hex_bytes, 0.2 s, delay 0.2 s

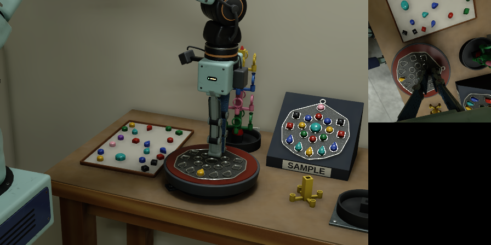R 75 506 1120, 0 100 -1, 38 1 93, 13. Base. Camera 575, 1 38 93, 100 -2 0

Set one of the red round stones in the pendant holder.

8027FC806800800800CBF800800800
